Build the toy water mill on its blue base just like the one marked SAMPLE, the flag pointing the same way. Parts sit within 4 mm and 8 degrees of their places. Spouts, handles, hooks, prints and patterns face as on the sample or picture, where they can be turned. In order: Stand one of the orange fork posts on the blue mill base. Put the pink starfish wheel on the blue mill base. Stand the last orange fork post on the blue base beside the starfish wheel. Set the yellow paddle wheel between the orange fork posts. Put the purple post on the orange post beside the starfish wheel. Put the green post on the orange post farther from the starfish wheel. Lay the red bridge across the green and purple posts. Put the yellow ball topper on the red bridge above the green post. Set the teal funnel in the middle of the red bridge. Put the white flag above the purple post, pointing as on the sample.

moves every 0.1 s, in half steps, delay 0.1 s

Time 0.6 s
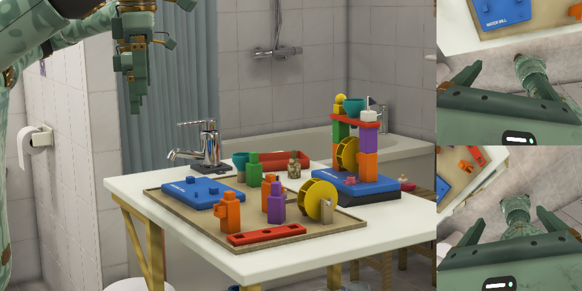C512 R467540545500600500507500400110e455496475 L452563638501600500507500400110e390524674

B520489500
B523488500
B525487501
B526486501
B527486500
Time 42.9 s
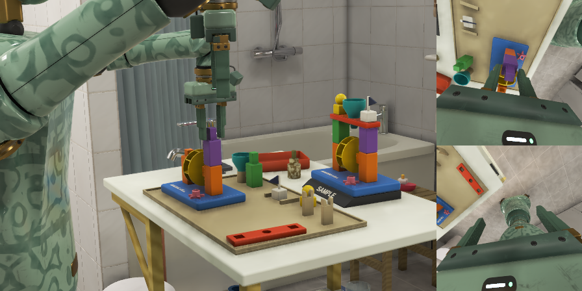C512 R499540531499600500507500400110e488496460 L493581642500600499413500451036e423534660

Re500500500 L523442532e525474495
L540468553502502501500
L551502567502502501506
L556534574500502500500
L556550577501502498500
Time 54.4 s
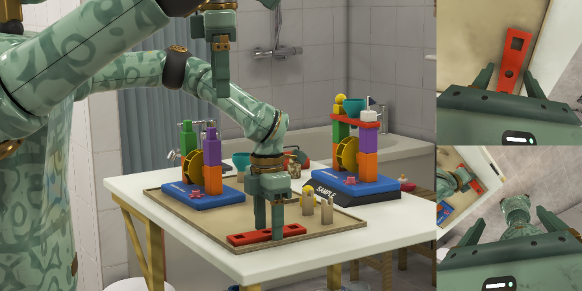C512 R499540531499600500507500400110e488496460 L521619581500600499539499408052e475540631

L498500499500500500490
L497496500500500500490
L496476505500506500490
L496452512500514500500
L488430524500526500500
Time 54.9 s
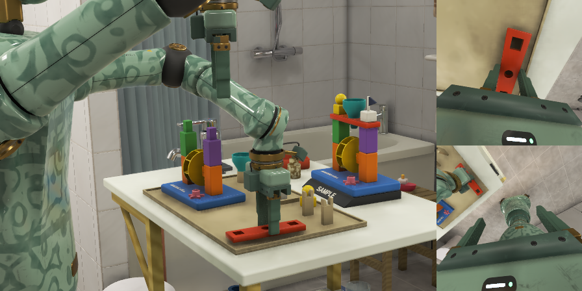C512 R499540531499600500507500400110e488496460 L521615581500600499536499407039e474539632

L483418537500534500500
L475418550502538501500
L471424559502540501500
L468428564502540501500
L467432569502538501500
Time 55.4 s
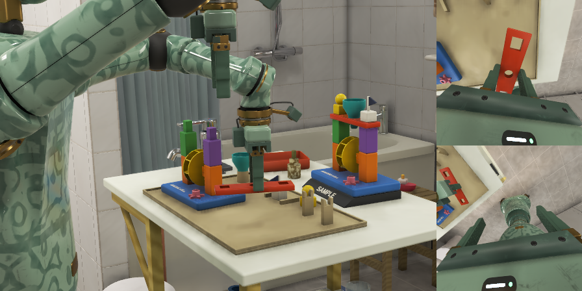C512 R499540531499600500507500400110e488496460 L515595593501600500505500400039e464530642

L466436570502538501500
L465438572499538502500
L464440574499540502500
L464444576502540501500
L463446578502538501500
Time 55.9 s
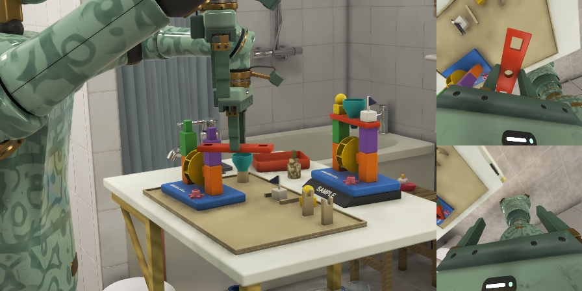C512 R499540531499600500507500400110e488496460 L506579612501600499470499405039e447528652

L463446578502538501500
L461448579502538501500
L461450579502540501500
L462454582502540501500
L460460584502538501500
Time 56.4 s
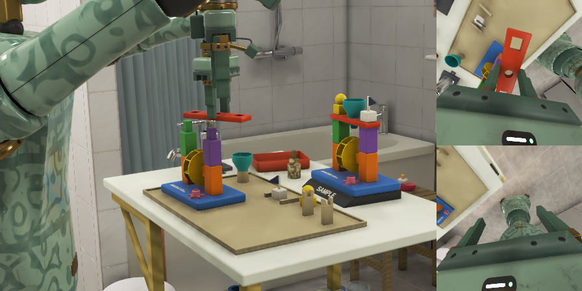C512 R499540531499600500507500400110e488496460 L496566633501600500439500421039e432529658

L459470585502538501500
L459486583502538501500
L467514566502534501500
L478540546502528501500
L488548524500518500500
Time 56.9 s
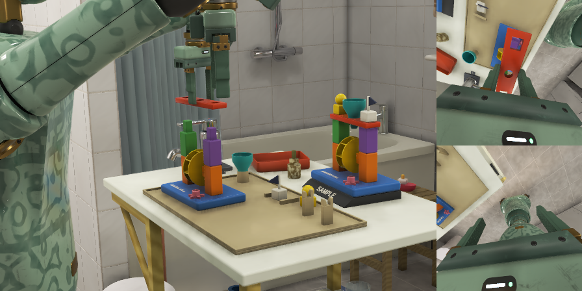C512 R499540531499600500507500400110e488496460 L487564652501600500416501445039e420533660

L494540508500508500500
L497522500
hold
hold
hold
L500508500500502500500
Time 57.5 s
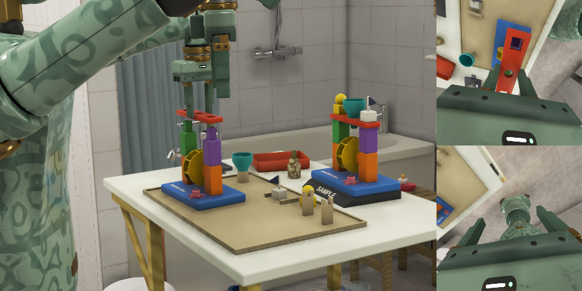C512 R499540531499600500507500400110e488496460 L486571654500600500413500450039e417535661

L500516500
L500518500
L500516500
L500520500
L498524499
